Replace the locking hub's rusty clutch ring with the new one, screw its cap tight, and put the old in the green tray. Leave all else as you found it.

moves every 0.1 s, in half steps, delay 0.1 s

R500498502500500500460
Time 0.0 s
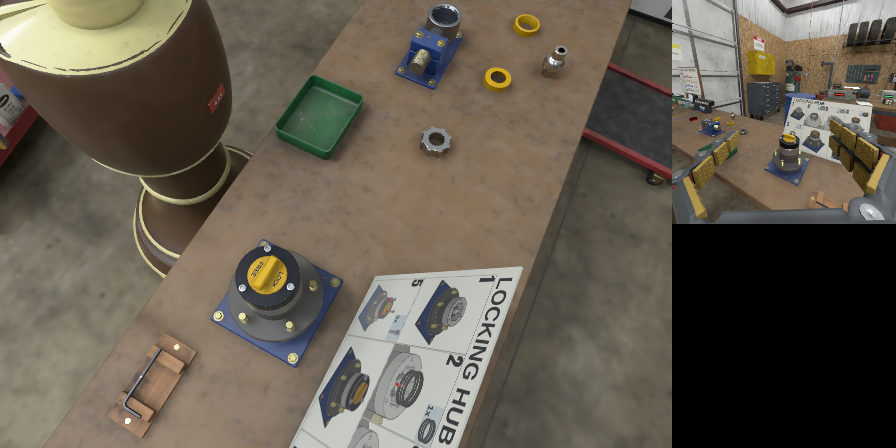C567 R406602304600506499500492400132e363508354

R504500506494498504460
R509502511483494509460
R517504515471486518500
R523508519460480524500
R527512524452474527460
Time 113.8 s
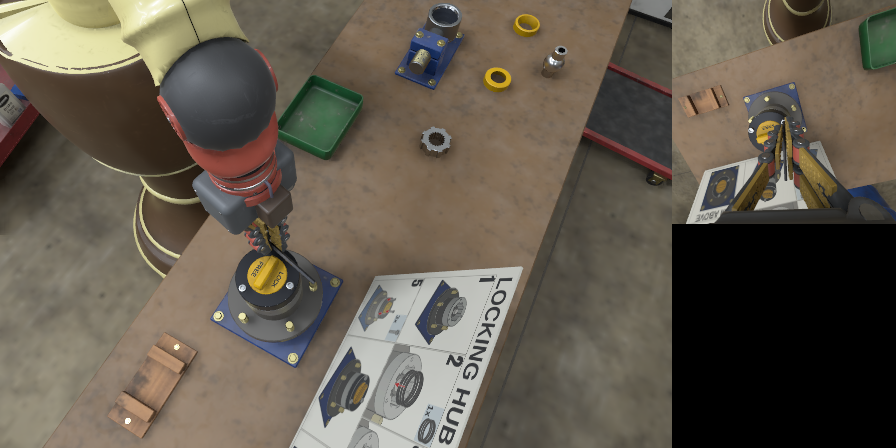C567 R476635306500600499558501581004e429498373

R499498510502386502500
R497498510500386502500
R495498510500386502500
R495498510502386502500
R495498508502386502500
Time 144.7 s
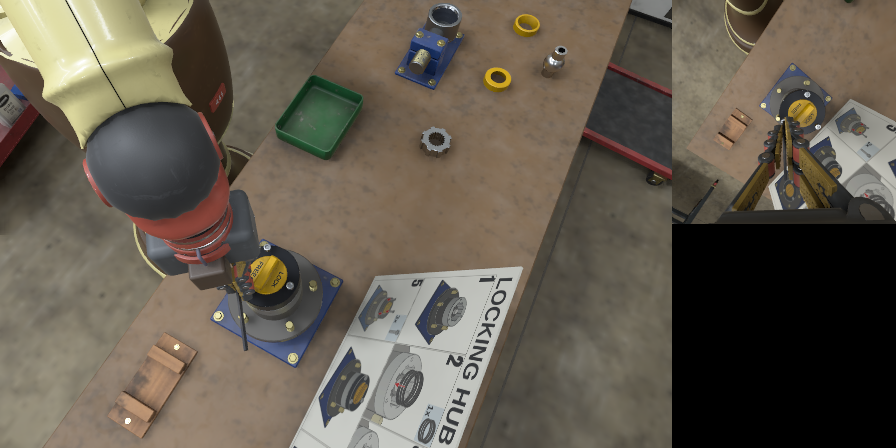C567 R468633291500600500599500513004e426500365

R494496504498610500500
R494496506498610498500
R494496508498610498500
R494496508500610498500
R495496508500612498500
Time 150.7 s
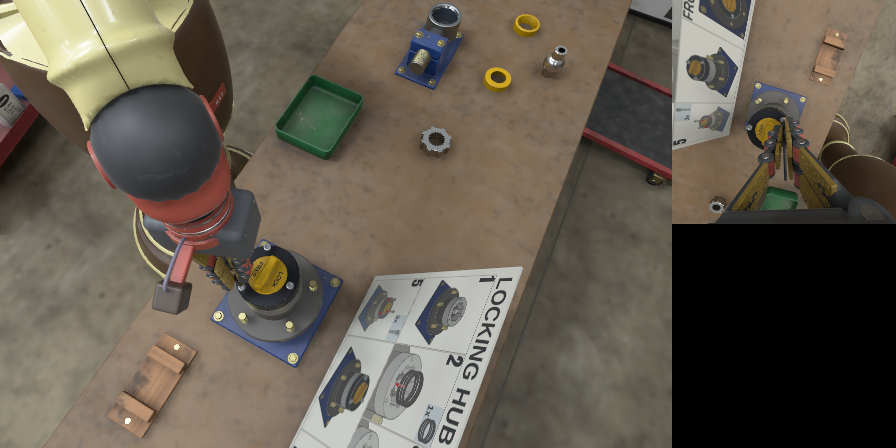C567 R467633295500600500402500521004e426499368

R506496498500604498500
R504496498498610498500
R502496498498610498500
R500496498498610498500
R500496496500610500500
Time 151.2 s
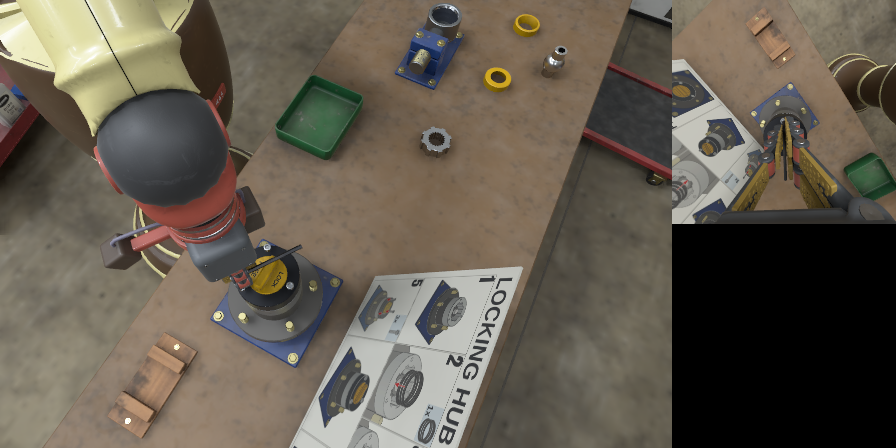C567 R469633294500600500462500592004e426500367

R500496496500610500500
R498496496500610498500
R496496498498610498500
R494496498498610498500
R494496500500612498500
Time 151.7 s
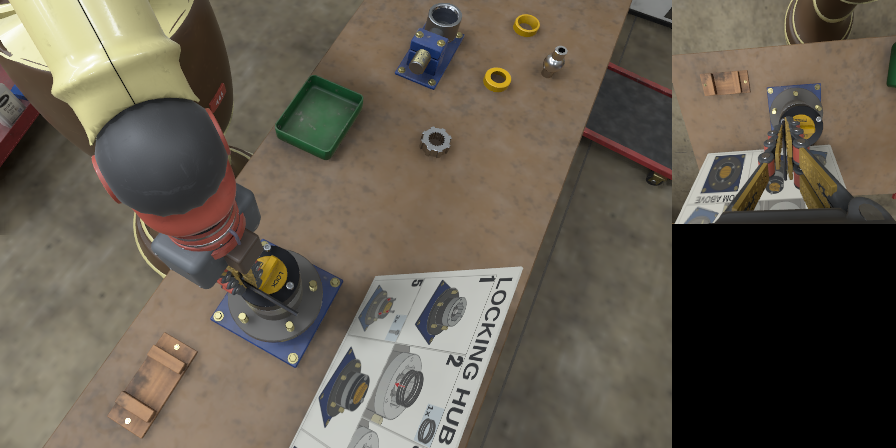C567 R469633292500600500558500581004e426500366

R494496500500612498500
R494496500500610500500
R494496502500610500500
R494496504498610498500
R492496505498610498500
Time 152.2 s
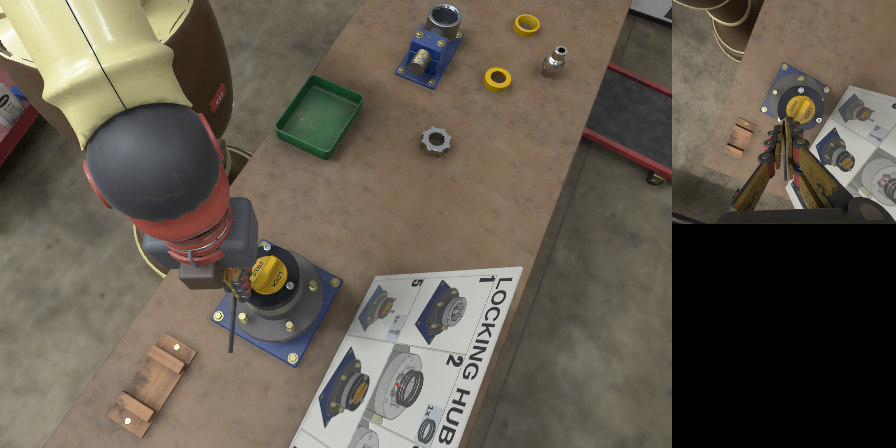C567 R467633291500600500600500493004e426500365

R492496507498610498500
R494496506500610500500
R498496506500610500500
R498496506500610498500
R497496508498610498500
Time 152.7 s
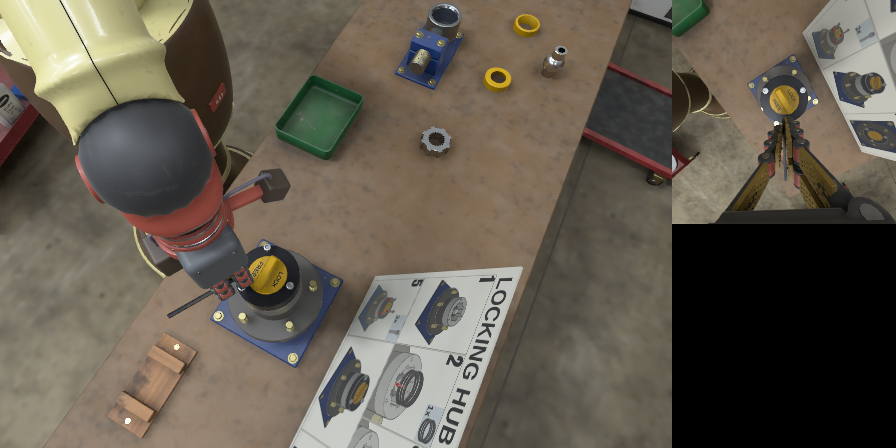C567 R466633292500600500547500412004e425500366

R497496510498610498500
R499496510500604500500
R499498508500594500500
R500498506500572500500
R500500506500548500500
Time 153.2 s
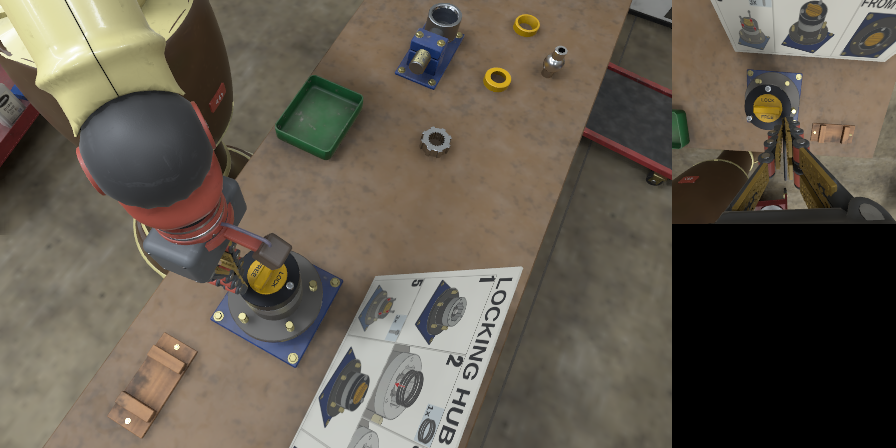C567 R466633294500600500457500410004e425499367

R500500504498526500500
R500504504
R498504502
R498504502
R498506502
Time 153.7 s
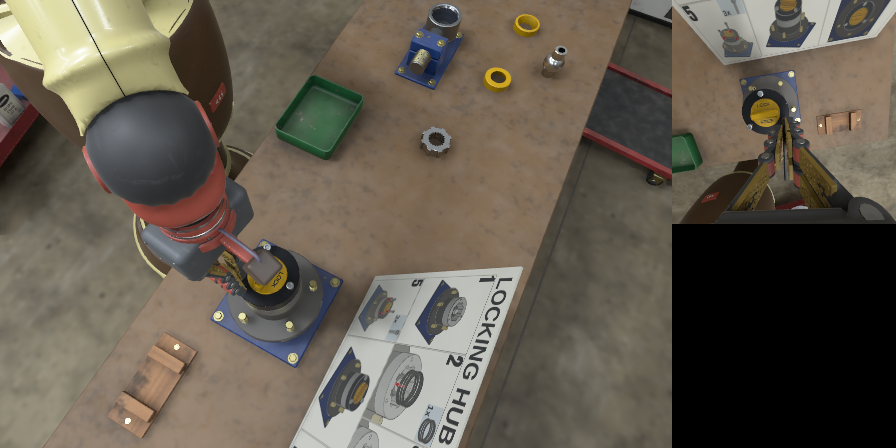C567 R466634294500600499443499418004e425500367

hold
hold
R498504502500484500500
R498500502502474500500
R498496504502494500500
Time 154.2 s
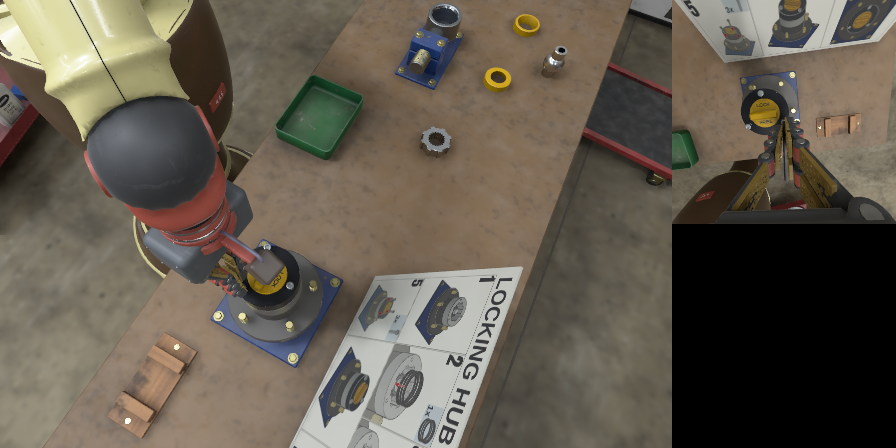C567 R466635294500600499449499414004e425500367

R500496506500520500500
R500496506498534500500
R500498506500532500500
R498498504500508500500
R498498504502482500500
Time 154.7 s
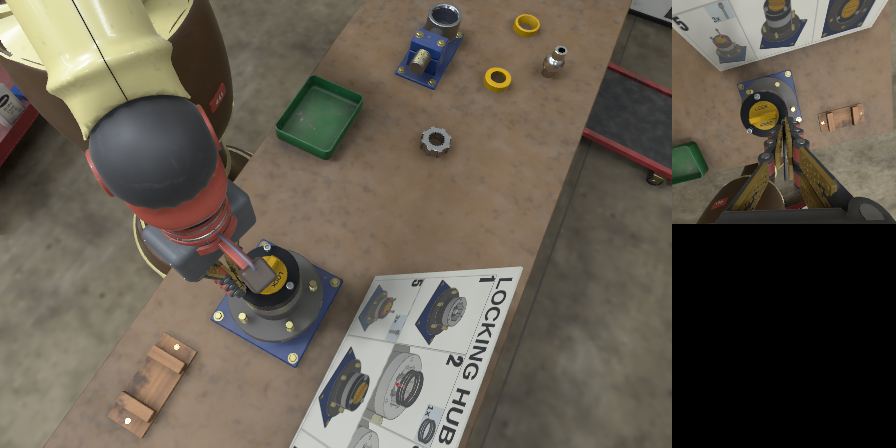C567 R466635294500600499435499424004e425500367

R498498504502480500500
hold
R498498504500498500500
hold
R498498504500496500500
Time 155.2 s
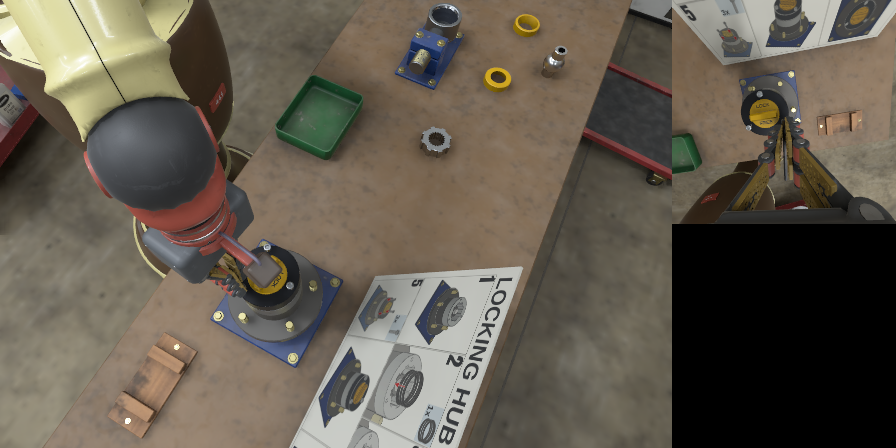C567 R466635294500600499443499418004e425500367

R498498502502476500500
R498498502502450500500
R498498500500422502500
R498496500500402502500
R498496498500388502500
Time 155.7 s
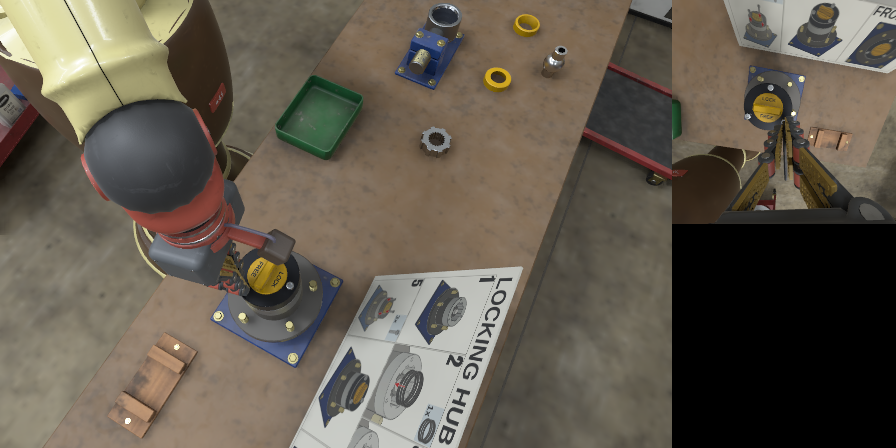C567 R466635293500600499483499402004e425500366

R500498498502380500500
R500498498502378502500
R502498498502378502500
R504498500500378502500
R504498502500378500500
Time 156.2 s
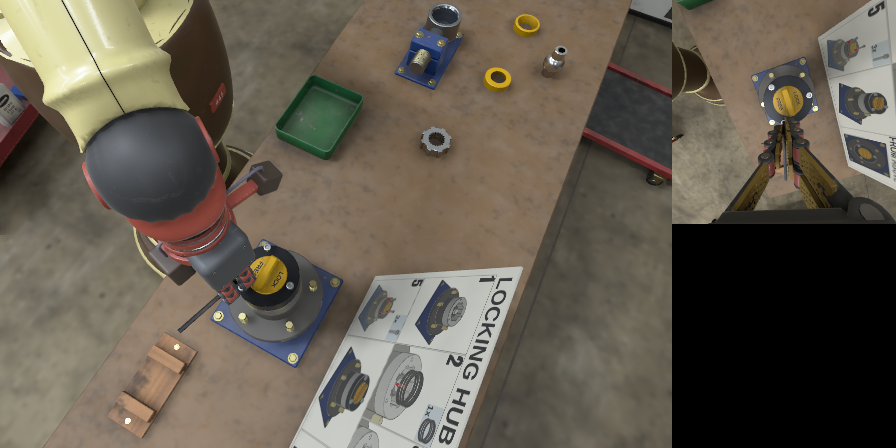C567 R466635291500600500579500439004e426501365

R504498502502378502500
R504498504502380502500
R504498506502380502500
R504498506502378502500
R503498508502378502500
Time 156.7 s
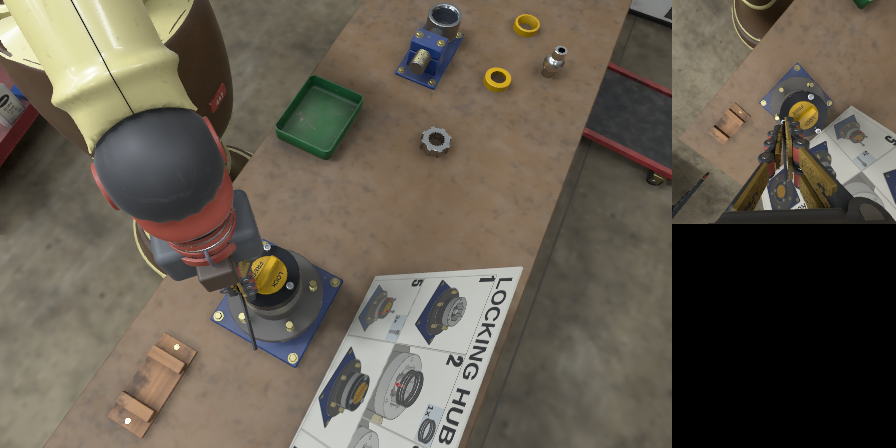C567 R468635291500600499590500544004e426501365

R501498510502378502500
R501498510502378500500
R499498510502380502500
R497498510500380502500
R497498510500378502500
